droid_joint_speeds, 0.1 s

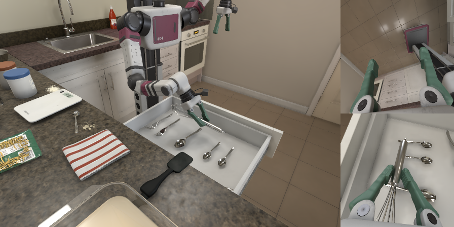R joints 26 18 85 -152 72 -1, 574 -168 850, 60 22 -77, 18 -97 -14, 19. L joints 9 131 124 -50 76 -152, 271 287 1122, 0 0 -100, 0 -100 0, 100. Torso joints 741. Camera 1004 -731 1368, -63 53 -57, 65 76 0

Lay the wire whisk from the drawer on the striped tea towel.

[-0.02, 0.17, 0.13, 0.10, 0.09, 0.13, 0.99, 0.00, 0.00, 0.01, 0.00, 0.00, 0.01, 0.00, 0.001]
